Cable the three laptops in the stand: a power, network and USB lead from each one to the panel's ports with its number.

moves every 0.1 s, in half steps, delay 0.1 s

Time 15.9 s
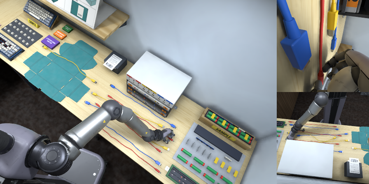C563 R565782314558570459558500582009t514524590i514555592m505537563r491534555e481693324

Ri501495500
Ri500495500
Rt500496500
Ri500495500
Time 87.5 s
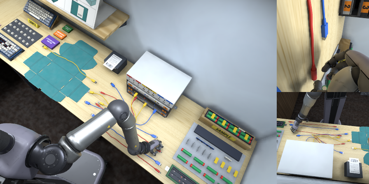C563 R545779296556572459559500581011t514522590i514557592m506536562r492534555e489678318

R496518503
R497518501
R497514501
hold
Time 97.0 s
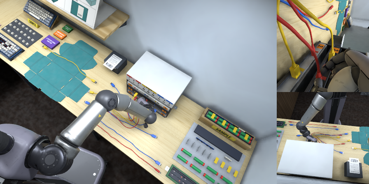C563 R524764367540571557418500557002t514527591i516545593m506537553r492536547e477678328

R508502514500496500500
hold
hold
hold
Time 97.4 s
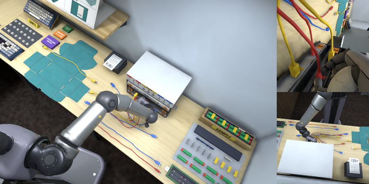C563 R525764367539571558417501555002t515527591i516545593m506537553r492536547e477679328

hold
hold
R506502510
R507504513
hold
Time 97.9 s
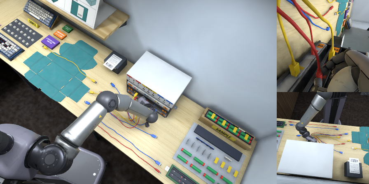C563 R525764368539571559416501555002t515527591i516545593m506537553r492536547e477679328

R508504514
hold
R508504514
hold
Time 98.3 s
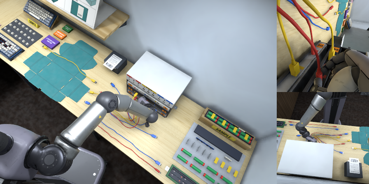C563 R525764368539571559417500555002t516527591i516545593m506537553r492536547e478679328

hold
hold
hold
hold
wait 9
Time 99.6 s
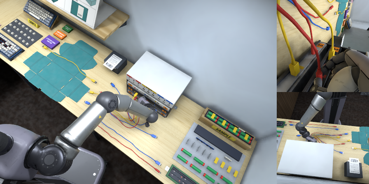C563 R525764368539571559416500555002t516527591i516545592m506537553r492536547e478679328

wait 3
R505504512
R500502504
R493502496t502522486i504480484
R492500493t500508496i501492495
Rt500499500i500501500
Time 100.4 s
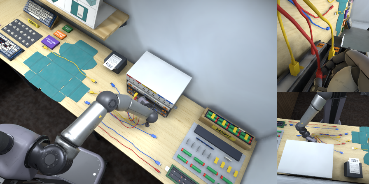C563 R525764368539571559417501555002t516527591i516545593m506537553r492536547e477679328

Rt500498500i500502500
Rt501496500i500504500
Rt501495499i500504499
Rt500495499i499508499m500499504r500499504
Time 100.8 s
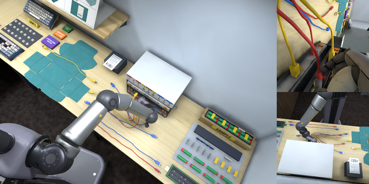C563 R525764367539571559417501555005t515525591i515547593m506537553r492536547e477678328

Rt499500499i499506499m500499506
Rt499503500m500498506r500499504
R496492498i500501500m500500505r500499505
R496486495m500501504
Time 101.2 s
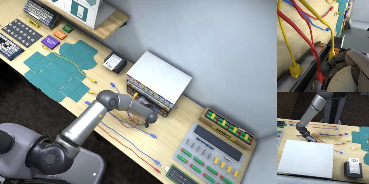C563 R525764367539571559416501555010t515522590i515554592m506536558r492535551e477678328

R493476492r500499504
R491470488r500500502
R485462482
R482460474t499498500i499502500
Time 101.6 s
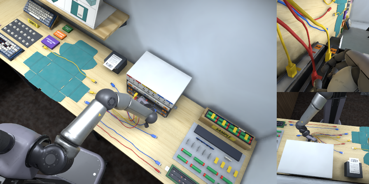C563 R524762367539571559416500555009t515524590i515554592m506537561r492534555e476675328

R489472462499508502500
R500490450496518503500
R510504435495530504500t500499500i500501500
R516510420495538504500
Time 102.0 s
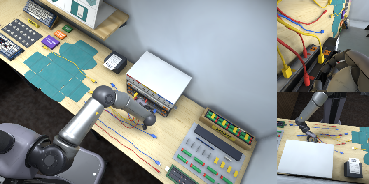C563 R522757362540571557418500557011t514523590i514556592m506537562r492534556e475670329

R519512410495544504500
R521512404495546504500
R521510402494546506500
R521508400494546506500
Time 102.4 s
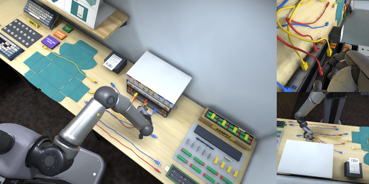C563 R526759346551574544435500576012t514522590i514557592m506537562r492534556e477667326

R521508400494546506500
R521506400496546507500
R521506400496546507500
R523506399496546507500
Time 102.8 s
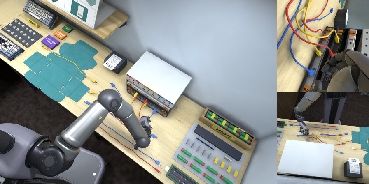C563 R530761329557577527457500590012t514522590i514557592m506537562r492534556e481666323

R523506399498546508500
R522508401498546508500
R521508400498546508500
R522508401498546508500
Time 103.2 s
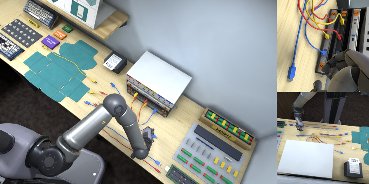C563 R535762312559580510482500598012t514522590i514557592m506537562r492534556e487666317

R521510402500546509500
R521512404500546509500
R521516404501546507500
R521520407501546507500
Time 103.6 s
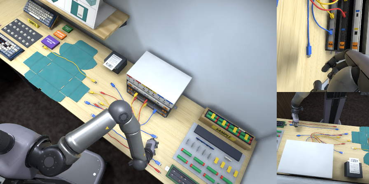C563 R538764295555583495509500600012t514522590i514557592m506537562r492534556e492667311

R519524410502546508500
R517526414502546508500
R517532418503544506500
R517534427503542506500
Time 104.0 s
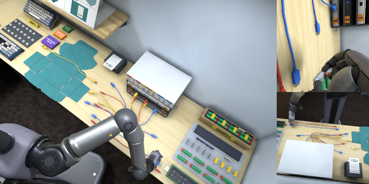C563 R542768279548586482535500594012t514522590i514557592m506537562r492534556e497670304

R512534440503536504500
R509528455503530504500
R504518472
hold
